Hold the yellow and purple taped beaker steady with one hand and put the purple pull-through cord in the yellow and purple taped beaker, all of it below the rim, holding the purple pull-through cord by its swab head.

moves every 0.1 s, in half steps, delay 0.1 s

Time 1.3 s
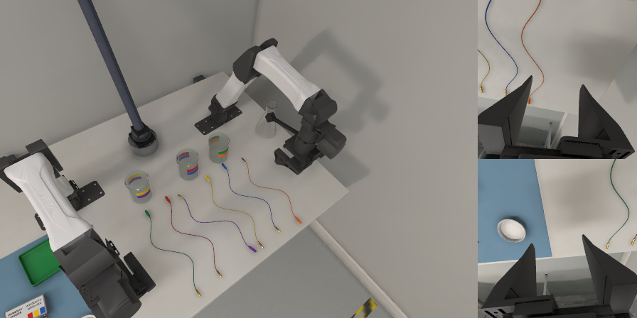C555 R446700290499600501575500566075 L557699389498600502575500566075

hold
R507500503498500499500 L494500499498502499500
R519500507497498496492 L483498498496504500500
R540500513493498492500 L464492496489510499500
R566498521490496488484 L444486491481516498500
R591496528486492484500 L423482489476522495500
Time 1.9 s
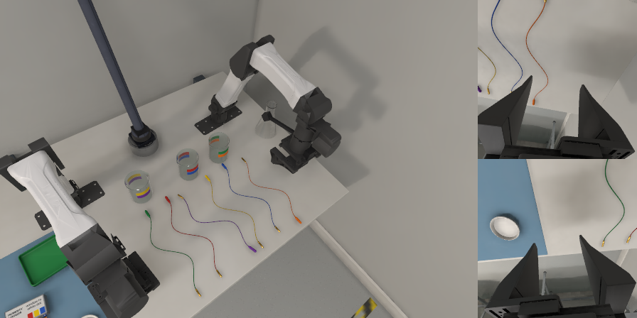C555 R452700292502600499574499567059 L553699388498600497578503563075

R606494534483492481493 L405482489471526495500
R616496536481492480500 L398480490471526495500
R622498542481492480492 L397480492470526497500
R624502542481492480500 L398480490469528496500
R623502544483492481493 L397482492469528496500
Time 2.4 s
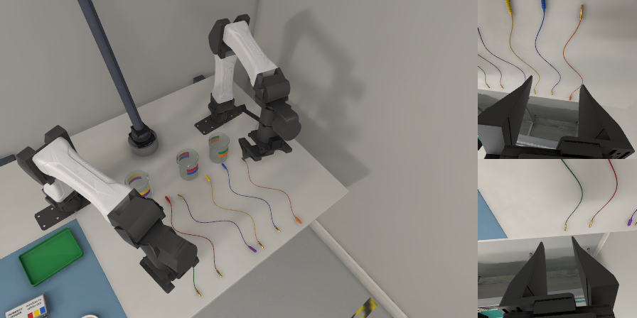C555 R478699300519597485569498573044 L530694385499596473590513543075

R621502543483492481500 L395482491470528494500
R617500543483492481497 L398484490471526495500
R615506543481492480500 L396488490471526495500
R612514539482492482500 L397492492471526495500
R607526536482492482500 L397498492470528494500
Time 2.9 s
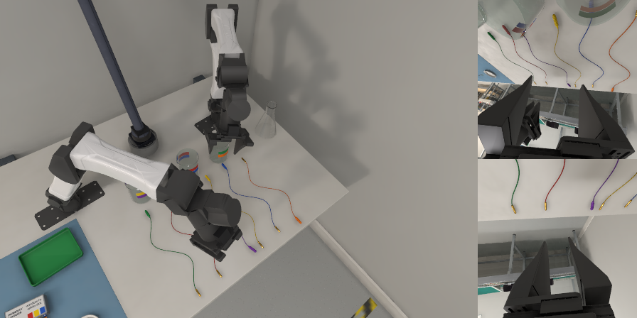C555 R507700311537589473563498577034 L504690382494586449597516516075

R603532535482492482500 L397504492469528496500
R595536533486494484500 L397508492469526496500
R590532530487494485500 L399508493471526495500
R573526524488496488500 L397508492470528494500
R549520517491496491500 L398508490470528494500
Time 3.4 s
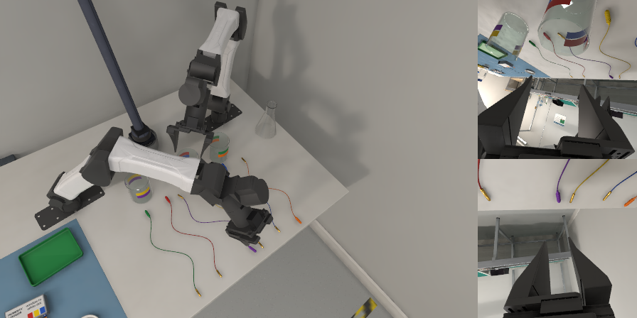C555 R530707319550579465558499581034 L478691380483571432598513489075

R529514510 L398510490469526496500
L398510490469526496500
R509502500 L406518492469524496500
L420530490470522499500
R504502502 L442540492470516501500
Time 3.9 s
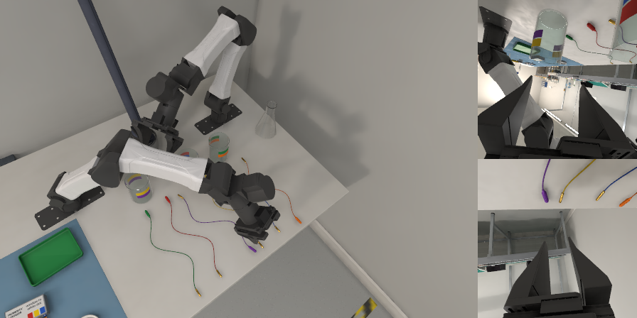C555 R535708320552577463558500582034 L454693377469551420594504465075

L462544491471510504500
L481538493477504507500
L493530497483502507500
L498518499489500504500
hold
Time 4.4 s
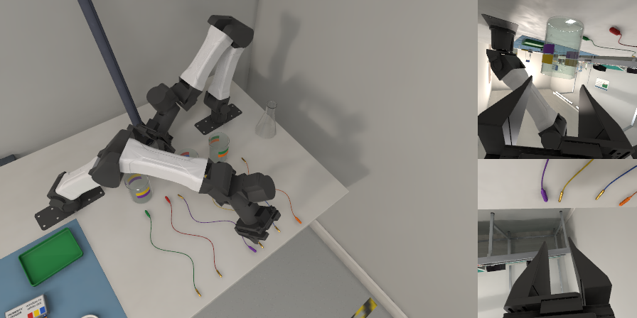C555 R535708320553577463557500582034 L447702375462533414591500460075

hold
hold
R499506502 L500504500
R499514502 L500506496500500500500
R497524501501502503497 L499506488502500501500
R494538499504506506500 L493508479
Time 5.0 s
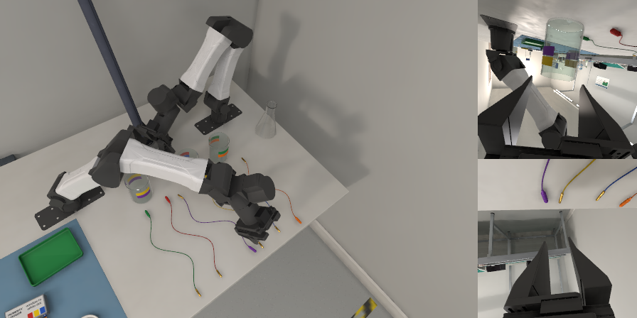C555 R535709320553577463557500582034 L447703375462532413592500460075

R492552498505508507500 L489508468501500503500
R491562500507508508500 L487508463500500504500
R490564497505506507500 L487508463500500504500
R492554494504506506500 L488510465
R493542497 L486512469
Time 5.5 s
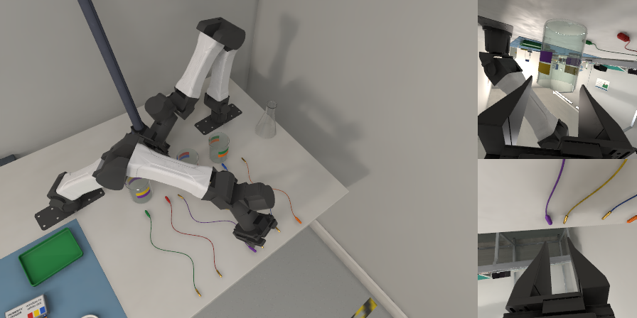C555 R533720320547580464562499579031 L445705368461533414592502460075

R497532496 L489512472
R498528495 L490512475
R499524497 L492508480
R499518497 L492504485
L496500489
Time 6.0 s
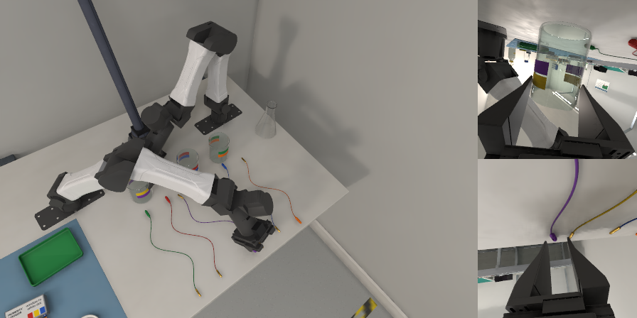C555 R533727320545581464563500578031 L443709362461533414592503460075

R496510498
hold
L499498497500500500491
hold
hold
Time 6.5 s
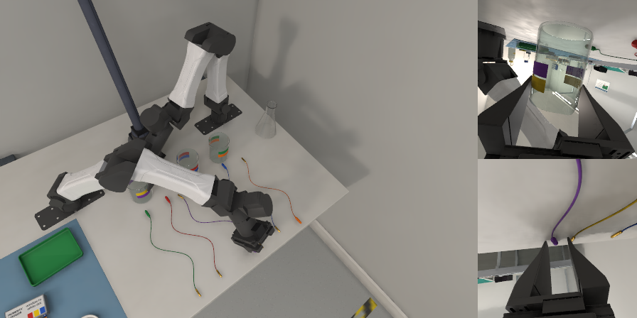C555 R533728320545581464563500578031 L442709361461533414592503460073

hold
hold
L499498497500500500495
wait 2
R502504492502500501495
R504504487502500501469
R505504489
R500504496
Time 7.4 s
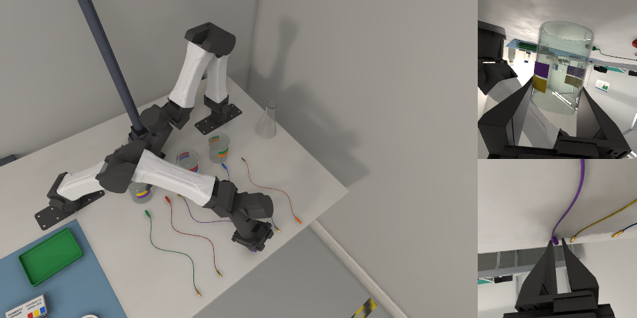C555 R533728319545582464563500578007 L442709361461533414592503460070

R497500501
R495492502
R487478505500498500500
R480458510499496497500
R472436517496492494500
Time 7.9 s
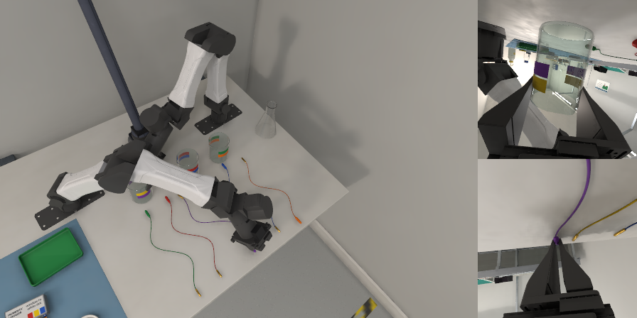C555 R532726319545582465562500579007 L442709361461533414592503460070

R467420526496488489500
R459410538495482487500
R450408547496476485500
R440410551494474484500
R433412552494472484500
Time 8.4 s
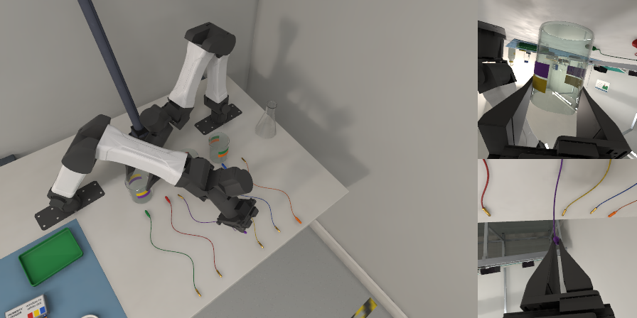C555 R522706327559575469550496586007 L442709361461533414592503460070

R432408554495470482500
R435406555494470481500
R437404556494470481500
R438406554494472481500
R435408551495472482500
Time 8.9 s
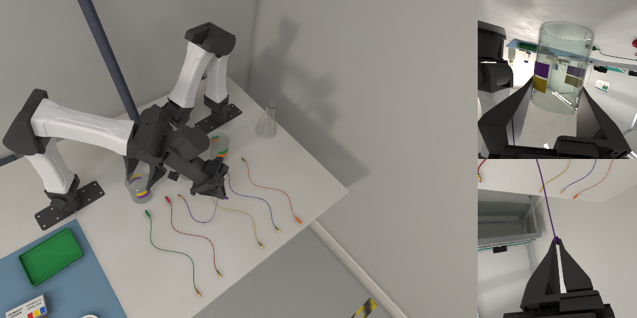C555 R507683340576562483527494596007 L442709361461533414592503460070

R433412550494470484500
R434412553493470483500
R434412553494472481500
R435410551494472481500
R437410547493472483500
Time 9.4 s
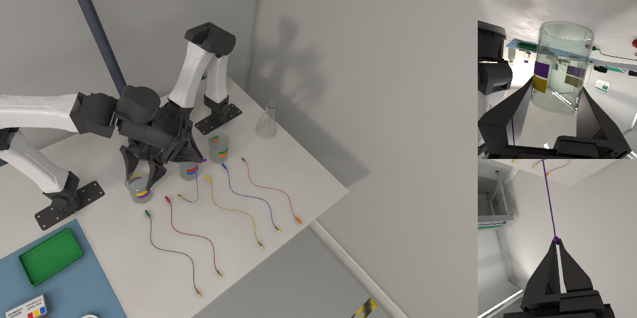C555 R492660352588548501501496600007 L442709361461533414592503460070

R436406540493472483500
R436402531495474482500
R434396521494474481500
R435394520494474481500
R434394512494474481500
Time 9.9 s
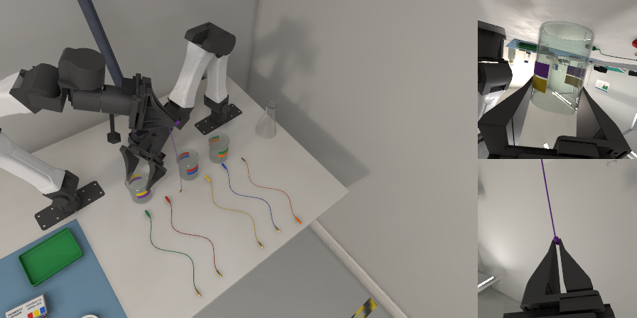C555 R477637360592535520478503597007 L442709361461533414592503460070

R433396505495476482500
R429400503494478484500
R426408506496480485500
R428426512497484488500
R431444513497488492500
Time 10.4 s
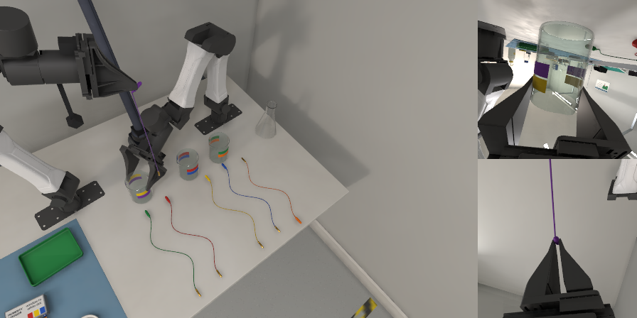C555 R460613362590523537460510591007 L442709361461533414592503460070

R440464513498492495500
R447476512499496497500
R460488509
R472492507
R484496506
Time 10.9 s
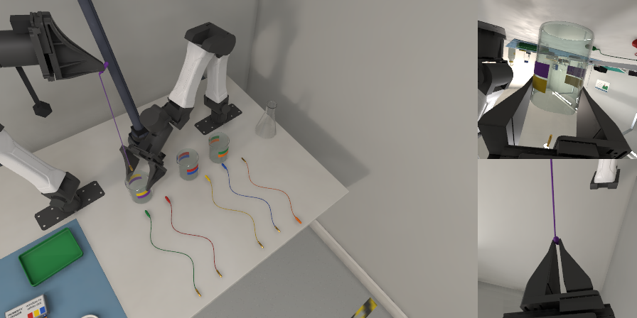C555 R447606364588521542455513589007 L442709361461533414592503460070

hold
R496498500499502497500
hold
R502500496500502500500
hold
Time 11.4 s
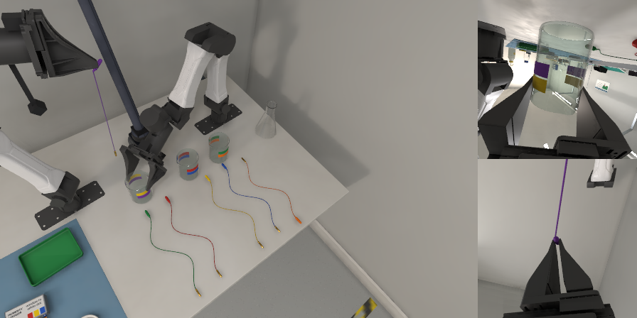C555 R446606365588520542455513588007 L442709361461533414592503460070

hold
hold
hold
hold
hold
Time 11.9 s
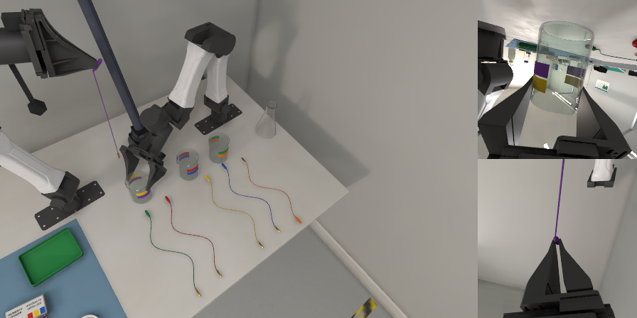C555 R446606365589520542455513588007 L442709361461533414592503460070

hold
hold
hold
hold
hold
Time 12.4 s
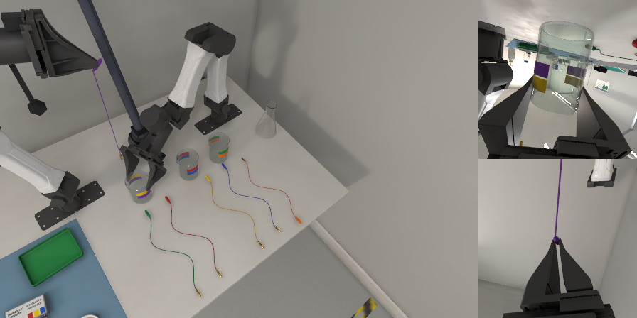C555 R446606365589520542455513588007 L442709361461533414592503460070

hold
hold
hold
hold
hold
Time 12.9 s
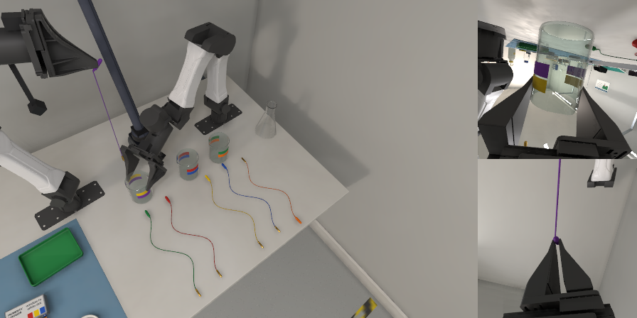C555 R446606365589520542455513588007 L442709361461533414592503460070

hold
hold
hold
hold
hold
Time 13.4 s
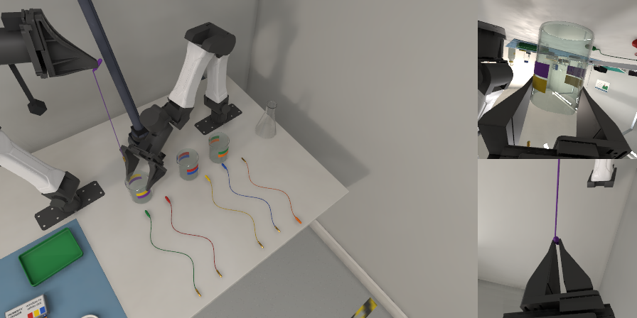C555 R446606365589520542455513588007 L442709361461533414592503460070

hold
hold
hold
hold
hold
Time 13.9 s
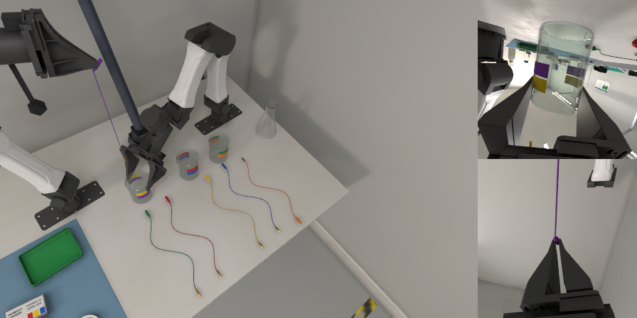C555 R446606365589520542455513588007 L442709361461533414592503460070

hold
hold
hold
hold
R504504497501502503500
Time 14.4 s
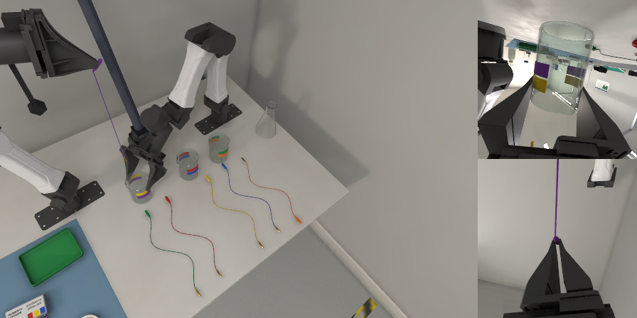C555 R446606365589520542455513588007 L442709361461533414592503460070

R505512494
R510522489503504508500
R512532488503504512500
R514542489504502515500
R512552488503500517500
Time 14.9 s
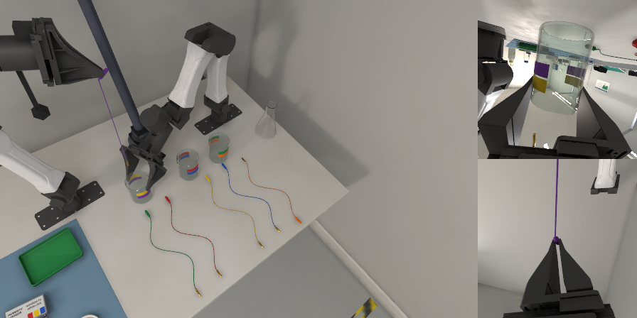C555 R448611363588526539457510590007 L442709361461533414592503460070

R510562494501498516500
R506568496498496517500
R506576501500492518500
R503572504499490515500
R497572505498490513500
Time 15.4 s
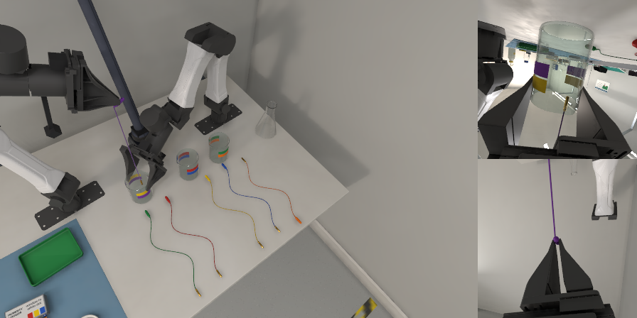C555 R450628361582539541454504589007 L442709361461533414592503460070

R497572507497490512500
R497580505497488512500
R500590504497486512500
R501600507496486513500
R500606509497486512500
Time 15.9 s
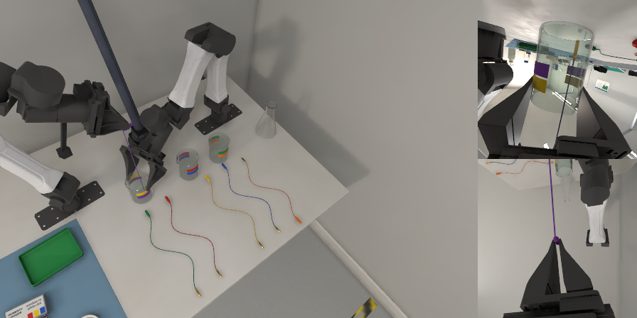C555 R450648362573550546446502584007 L442709361461533414592503460070

R496608509497486512500
R489612508495486511500
R488606505495488511500
R488602503496488509500
R489598499496490509500
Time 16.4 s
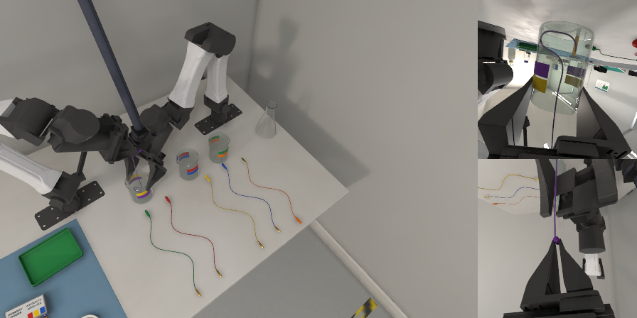C555 R449675363563560550438500578007 L442709361461533414592503460070

R490594497496492509500
R489586495497494510500
R489574495497496510500
R490556497498496508500
R495536497
